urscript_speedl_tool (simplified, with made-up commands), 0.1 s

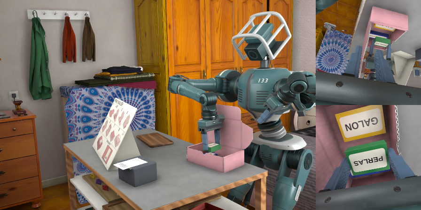R 221 420 1370, 4 100 -6, -77 0 -63, 67. L 411 287 1258, -43 74 51, -77 -1 -63, 24. Base. Camera 503, -1 16 99, 100 5 0

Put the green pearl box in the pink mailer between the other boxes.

right: speedl(in_tool([-0.008, -0.001, 0.140, 0.00, 0.00, 0.00]), a=5)
right: rq_move(104)
left: speedl(in_tool([-0.161, -0.005, 0.128, 0.01, -1.12, 0.05]), a=5)
left: rq_move(198)
set_base([0.000, 0.000, 0.00])
